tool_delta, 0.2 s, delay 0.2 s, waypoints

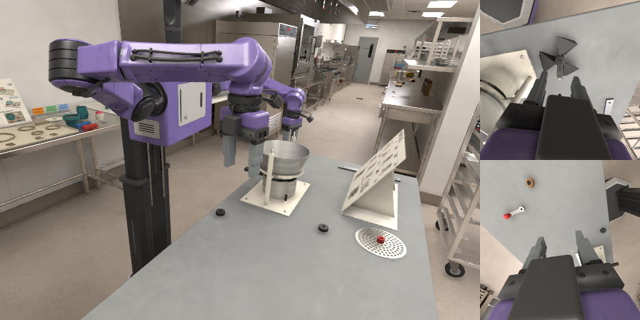R 18 243 554, 1 100 0, -75 1 66, 60. L 264 421 1270, 0 100 0, 75 0 67, 48. Base. Camera 567, 2 38 92, 100 -6 0

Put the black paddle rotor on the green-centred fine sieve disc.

R501500500500500499500 L500500549500500500500 B500500500
